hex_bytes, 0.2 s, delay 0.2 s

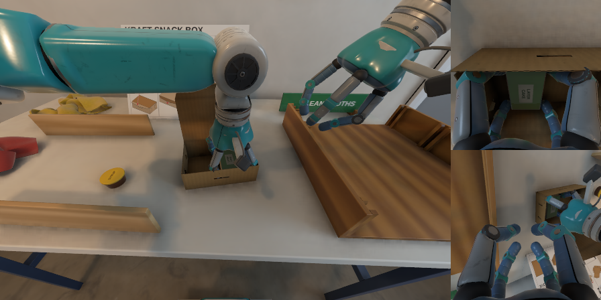R 162 127 243, -44 90 8, -67 -38 64, 26, tips 0 -20 124, 20 0 123, 0 20 123, -20 0 123. L 9 251 257, -3 99 14, -59 10 -80, 72, tips 0 44 123, 43 0 122, 0 -42 123, -42 0 123. Base. Head 0 40. Camera 1068, 0 64 76, 100 0 0

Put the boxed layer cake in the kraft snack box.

800800800800800800CA08008008008008008008008008008008008007EE7F073E8008008006DD800800800800800800800800800800800800800800800800800
